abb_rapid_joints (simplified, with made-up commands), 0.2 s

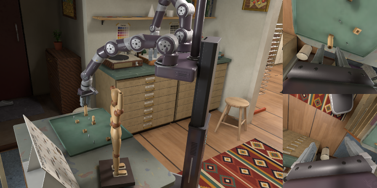R joints 20 3 36 122 0 20 -20, 306 -278 358, 0 0 -100, 0 100 0, 94. L joints 4 92 2 50 11 27 -35, 609 205 99, 19 -7 -98, 37 93 0, 36. Torso joints 978. Base. Camera -294 1412 799, 35 -86 -39, -92 -39 4
T_ROB_R: MoveAbsJ [20.1,2.9,35.6,121.6,0.3,19.8,-20.4], v10, fine, tool0;
T_ROB_R: g_MoveTo 94.0;
T_ROB_L: MoveAbsJ [3.7,91.7,1.8,49.5,11.1,26.8,-34.8], v10, fine, tool0;
T_ROB_L: g_MoveTo 36.2;
Set_torso [977.7];
Set_base [0.0,0.0,0.0];

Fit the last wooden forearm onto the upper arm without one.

T_ROB_R: MoveAbsJ [20.1,3.0,35.6,121.5,0.3,19.8,-20.4], v10, fine, tool0;
T_ROB_L: MoveAbsJ [3.5,93.3,1.4,47.9,10.7,26.8,-34.2], v40, fine, tool0;
Set_base [-0.2,0.0,0.0];
